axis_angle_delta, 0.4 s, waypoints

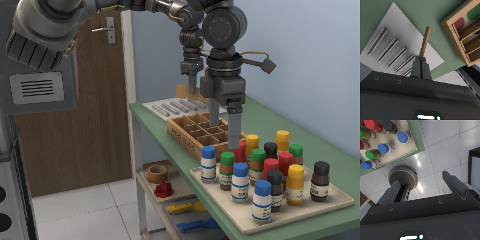R 420 -427 1052, 0 0 -100, 0 -100 0, 110. L 559 345 897, 0 0 -100, -65 -76 -1, 2. Base. Camera 167 -1150 1375, 21 91 -36, 97 -23 -2

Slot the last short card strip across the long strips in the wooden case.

right position: 0.0 0.0 0.0
left position: -1.7 -9.4 0.6; rotation: -0.01 0.00 1.00 27.4; gripper: 0.0
base: 0.0 0.0 0.0
